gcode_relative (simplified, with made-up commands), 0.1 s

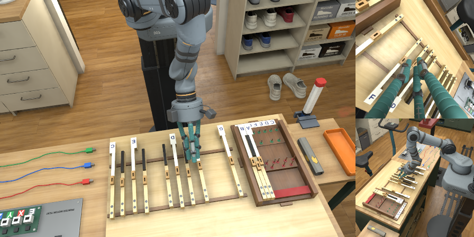R 573 41 114, 56 0 -83, 83 0 56, 20. Camera 1039 -20 893, -64 3 -77, 13 99 -7

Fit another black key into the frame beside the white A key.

G91 G1 X-0.6 Y-7.2 Z-2.7
